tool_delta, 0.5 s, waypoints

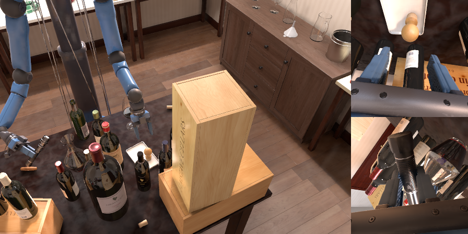R -720 1265 928, 86 28 -44, 10 75 66, 27. L -158 1247 1052, 19 89 -42, 91 0 42, 66. Base. Camera 2188, 1 73 69, 100 -1 0

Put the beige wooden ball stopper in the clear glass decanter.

R500500500500500500473 L506498546500500501500 B500500500
